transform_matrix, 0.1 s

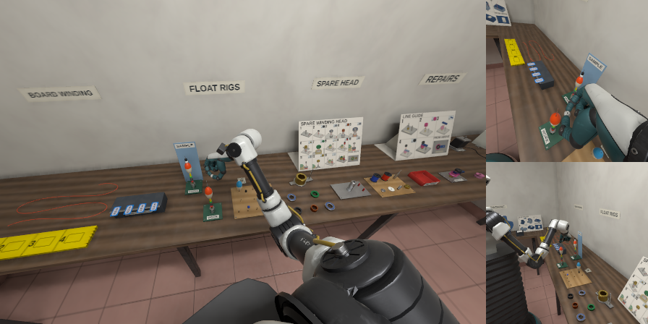R 503 -200 235, -12 39 -91, 96 28 0, 2, tips 18 34 106, 18 58 108, 6 44 67, -10 42 59, -22 41 54. Base. Head -34 40. Camera 72 -51 708, 62 -42 -66, -56 -83 1
matrix: -0.252 0.961 -0.115 0.503 0.877 0.277 0.392 -0.200 0.409 -0.002 -0.913 0.235; gripper: 0.002; thumb: 0.018 0.034 0.106; index: 0.018 0.058 0.108; middle: 0.006 0.044 0.067; ring: -0.010 0.042 0.059; little: -0.022 0.041 0.054
base: 0.000 0.000 0.000
head: -0.593 0.703

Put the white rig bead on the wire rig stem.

matrix: -0.254 0.960 -0.116 0.507 0.877 0.280 0.391 -0.176 0.408 -0.002 -0.913 0.234; gripper: 0.000; thumb: 0.018 0.036 0.105; index: 0.018 0.056 0.106; little: -0.021 0.041 0.054
